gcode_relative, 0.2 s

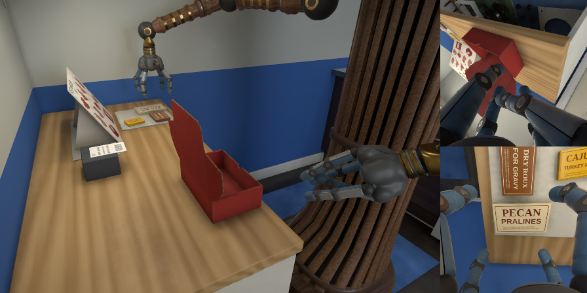R 624 -764 988, -1 1 -100, 73 -68 -1, 152, tips 0 -87 179, 85 0 179, 0 85 180, -85 0 179. L 491 246 994, 50 -65 -57, -35 46 -82, 0, tips 0 -29 159, 32 -5 189, -1 -37 190, -32 -3 189. Base. Camera 950 608 1382, -41 -79 -46, -89 46 1

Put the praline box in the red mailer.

T1 G91 G1 X3.5 Y-29.9 Z-9.0 A0.0 B0.0 C0.0 S159.6
